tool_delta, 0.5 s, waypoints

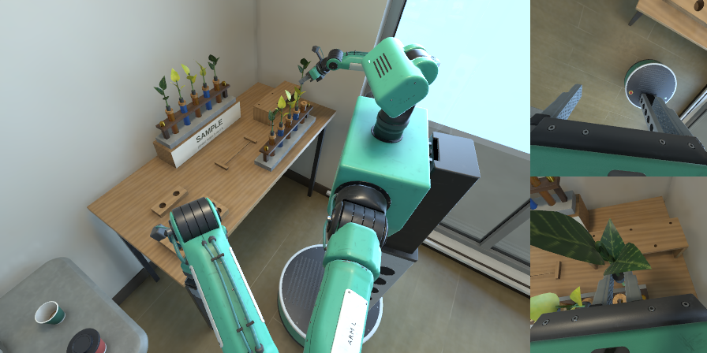R 195 730 1312, -60 70 39, 55 0 83, 17. L -123 629 266, 0 100 0, 35 0 94, 110. Base. Camera 1852, 0 75 66, 100 0 0

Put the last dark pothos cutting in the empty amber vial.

R459484467501499500483 L500499500500500500500 B500500500
